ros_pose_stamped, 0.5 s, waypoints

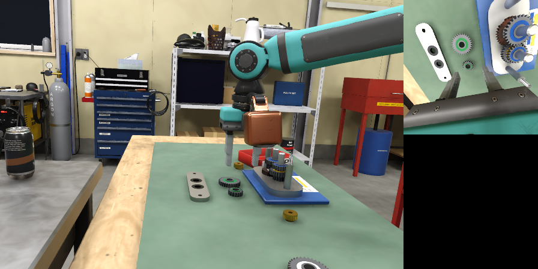R 551 -522 895, 1 0 -100, -94 33 -1, 52. Camera 951 54 1098, -44 -87 -21, -90 44 5
pose: {position: {x: 0.5511, y: -0.5219, z: 0.8952}, orientation: {x: -0.578, y: 0.816, z: 0.000, w: 0.004}}
gripper: {position: 0.0517}

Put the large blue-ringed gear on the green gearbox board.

pose: {position: {x: 0.4335, y: -0.5449, z: 0.9349}, orientation: {x: -0.578, y: 0.816, z: 0.000, w: 0.003}}
gripper: {position: 0.0577}
